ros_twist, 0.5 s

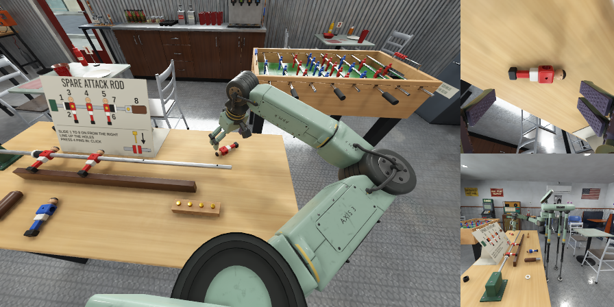R 695 66 74, 21 20 -96, -67 74 1, 120. Base. Camera 235 8 494, 67 7 -74, 10 -99 0

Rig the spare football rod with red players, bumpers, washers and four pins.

twist: {linear: {x: 0.002, y: 0.005, z: -0.055}, angular: {x: -0.01, y: -0.02, z: -0.01}}
gripper: {position: 0.120}
cmd_vel: {linear: {x: 0.000, y: 0.000}, angular: {z: 0.000}}
